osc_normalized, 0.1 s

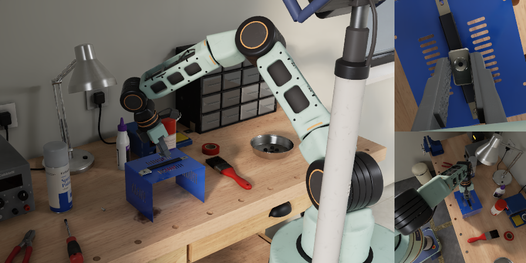R 610 -30 161, -13 -40 -91, -95 31 0, 19. Camera -419 971 884, 61 -68 -41, -74 -68 2

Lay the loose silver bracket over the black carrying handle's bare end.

[-0.006, -0.060, -0.032, -0.001, 0.000, 0.054, 0.61]
